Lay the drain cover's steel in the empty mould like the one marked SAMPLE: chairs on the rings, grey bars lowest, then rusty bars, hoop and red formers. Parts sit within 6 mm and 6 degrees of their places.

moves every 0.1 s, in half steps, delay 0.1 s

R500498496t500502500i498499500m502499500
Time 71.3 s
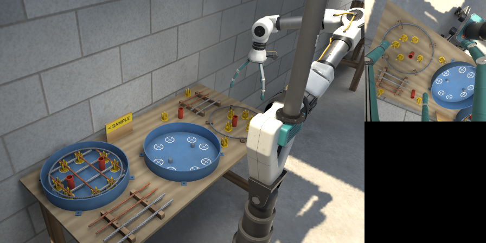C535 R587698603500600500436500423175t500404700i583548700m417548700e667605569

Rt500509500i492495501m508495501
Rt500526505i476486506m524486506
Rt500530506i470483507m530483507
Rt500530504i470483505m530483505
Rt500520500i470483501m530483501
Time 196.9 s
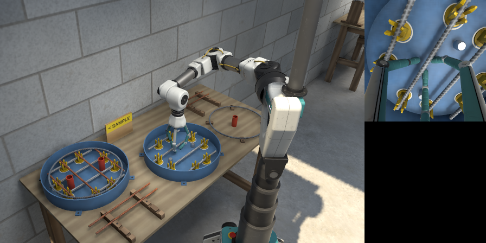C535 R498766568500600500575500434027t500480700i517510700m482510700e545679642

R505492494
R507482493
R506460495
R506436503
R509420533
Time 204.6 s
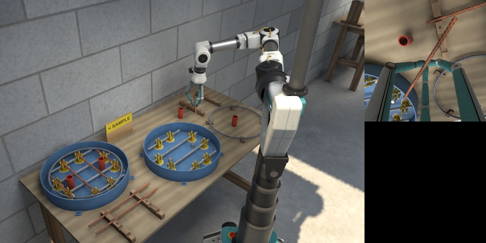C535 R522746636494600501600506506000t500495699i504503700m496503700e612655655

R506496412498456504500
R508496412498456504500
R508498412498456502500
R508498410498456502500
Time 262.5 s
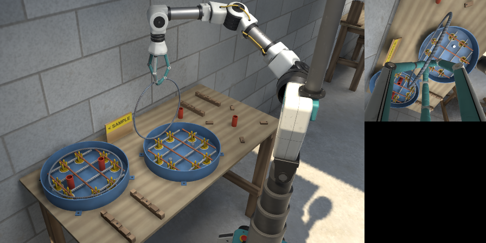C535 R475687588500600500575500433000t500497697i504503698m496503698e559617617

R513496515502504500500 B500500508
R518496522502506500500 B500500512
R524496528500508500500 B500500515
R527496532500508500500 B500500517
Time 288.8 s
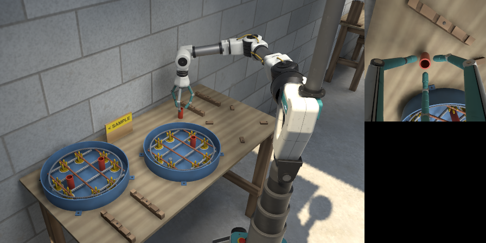C535 R503754641500600500574500433043t500472699i524514699m476514699e590662646

R502512496
hold
hold
hold
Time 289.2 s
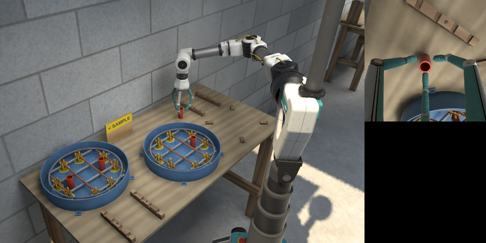C535 R503757641500600500574500433043t500472699i524514699m476514699e590663645

Rt500501500i498499500m502499500
Rt500504500i496498500m504498500
hold
Rt500504500i496498500m504498500
Rt500503500i496498500m503498500
Rt500503500m503498500
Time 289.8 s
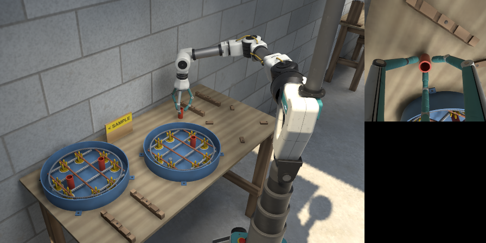C535 R503757641500600500574500433034t500476699i520512699m480512699e590663645

Rt500503500i496498500m503498500
Rt500503500i497498500m503498500
Rt500503500i496498500m503498500
Rt500503500i501500500m499500500
Rt500503499i494497498m506497498
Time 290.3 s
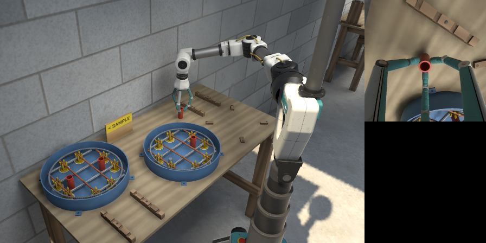C535 R503757641500600500574500433026t500480699i516510700m483510700e590663645

Rt500508497i488493495m512493495
R502494498t500512496i482489493m518489493
R502476496i483490494m517490494
R501454492
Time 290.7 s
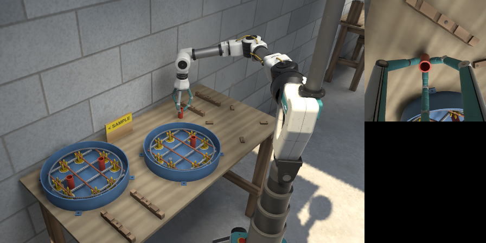C535 R503757641500600500574500433023t500481698i515509699m485509699e590663645

R498426472m516491494
R495412447
R493416419i483491494
R491432399
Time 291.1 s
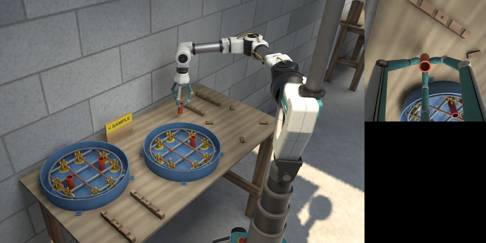C535 R502745635500600500574500433023t500481698i515508699m485509699e591661646

R488452383
R487466374
R487478372
R487486370
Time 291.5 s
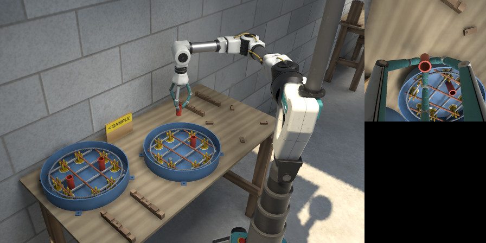C535 R500737615500600500574501433023t500481698i515509699m485509699e585661645

R487494370e435506480
R487496370
R487498372
R487498370
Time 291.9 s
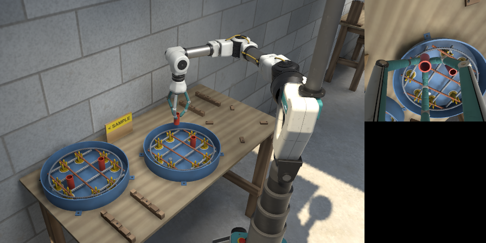C535 R497736593500600500574500433023t500481698i515509699m485509699e574662641

R487500370
R487502370
R487508372e418512451
R487514372
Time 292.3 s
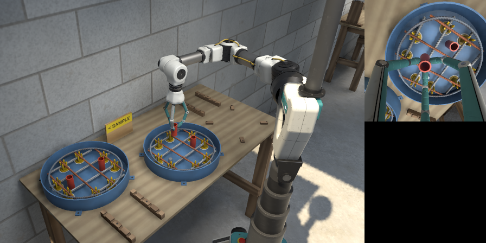C535 R495737570500600500574500433023t500481698i515509699m485509699e559665634

R486526378
R490538387
R493548419
R498550452
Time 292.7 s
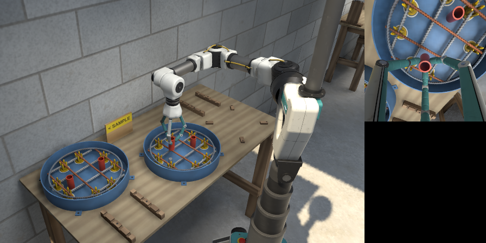C535 R492743548500600500574500433023t500481698i515509699m485509699e542669621

R502536480
R503518494
hold
hold
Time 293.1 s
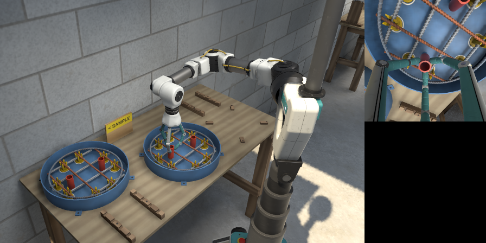C535 R492748545500600500574500433023t500481698i515509699m485509699e541672619

hold
R502506498
R502516496
R502528498
R502532496
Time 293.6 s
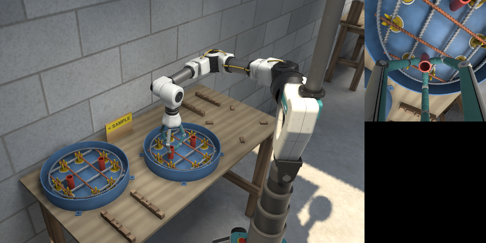C535 R492750546500600500574500433023t500481698i515509699m485509699e541673619

R502532498
R502526498
hold
R502504498
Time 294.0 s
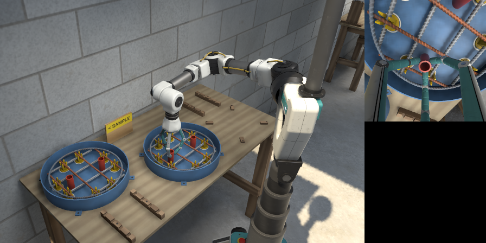C535 R492755546500600500574500433023t500481698i515509699m485509699e541675619

hold
Ri483492494m516492495
hold
Rt500508497i487494495m512494496
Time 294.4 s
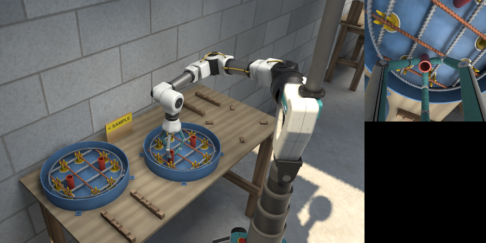C535 R492756546500600500574500433023t500481698i515509699m485509699e541675619

Rt500503500i496497499m504498499
Rt500499500i501500500m500500499
Rt500498500i501500500m499500500
Rt500498500i502501500m499501500
